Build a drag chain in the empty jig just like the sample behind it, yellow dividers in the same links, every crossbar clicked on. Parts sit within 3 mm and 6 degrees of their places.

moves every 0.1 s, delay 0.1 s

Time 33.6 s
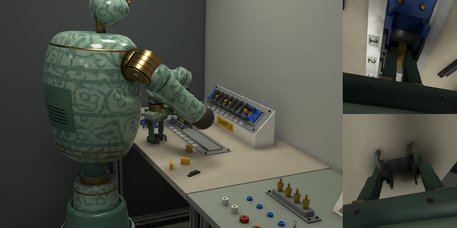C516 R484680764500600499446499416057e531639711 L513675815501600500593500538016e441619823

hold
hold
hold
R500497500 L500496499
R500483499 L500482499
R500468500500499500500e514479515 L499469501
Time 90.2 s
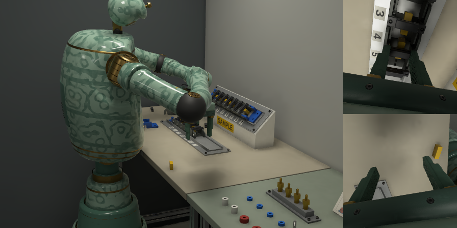C516 R526652689500600500408500462076e517603618 L526668784501600500592499539033e487611845

L499504501500500500510
L499502501500500500508
hold
L500499500
L500494500
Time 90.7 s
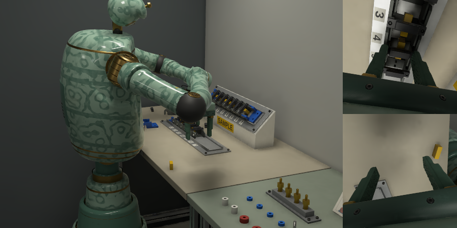C516 R526652689500600500408500462076e517603618 L526669784501600500592499539041e486612845

L500485500
L499484504500499500500
L496491512500497500500
L493498527500492500500
L488500544500486500500
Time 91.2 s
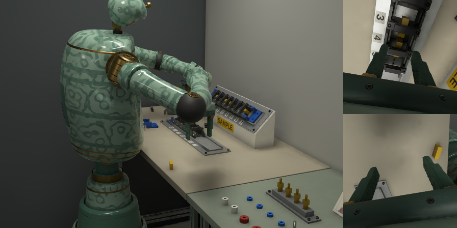C516 R526653689500600500408500462076e517603618 L525664790501600500590499544041e483607849

L485500557500482500535
L483500564500480500500
L483501566500479501500
L483501567500479501500
L483501567500479501500
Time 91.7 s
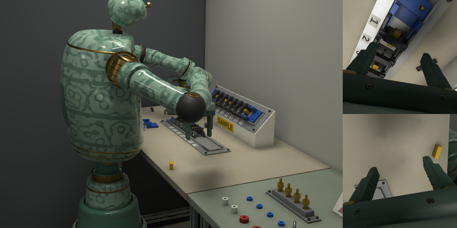C516 R526652689500600500408500462076e517603618 L516664823500600500569500573076e457600864

L483501567500479500500
L483501567500479500500
L483500567500479500500
L484501565500479500500
L485503562501481500500
